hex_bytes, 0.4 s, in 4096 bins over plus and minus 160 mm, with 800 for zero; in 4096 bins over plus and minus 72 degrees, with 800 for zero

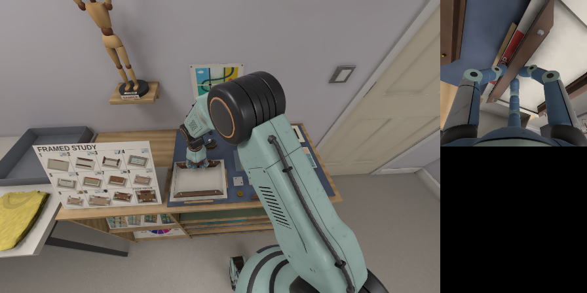R -107 690 416, -3 100 3, 7 3 -100, 21, tips 0 -22 147, 13 10 144, -13 10 144. Base. Camera 737, 0 80 61, 100 0 0

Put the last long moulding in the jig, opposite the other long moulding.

7FB87A6917F7802873F4F8007F48027F8816800808817803800800800
